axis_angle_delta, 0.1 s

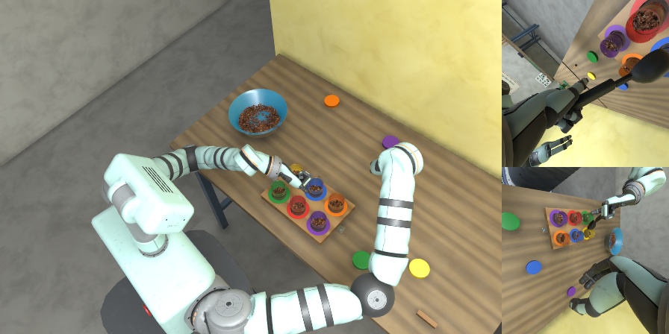R 616 -217 328, 61 -19 -77, -24 88 -41, 26, tips 13 20 104, 17 59 105, 4 59 105. L 513 -30 242, 96 -19 -22, 26 90 35, 0, tips 55 -81 66, 19 -34 51, 4 -35 46. Base. Camera 58 -500 1292, 26 49 -83, 76 -63 -13

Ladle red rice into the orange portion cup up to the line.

right position: 0.0 0.0 0.0; rotation: -0.97 -0.11 -0.23 0.1; gripper: 2.6; thumb: 0.0 0.0 0.0; middle: 0.0 0.0 0.0
left position: 2.8 8.3 0.2; rotation: -0.41 0.13 0.90 8.6; thumb: -0.1 0.0 0.1; index: 0.1 -0.2 -0.3; middle: 0.0 -0.4 -0.2
base: 0.0 0.0 0.0
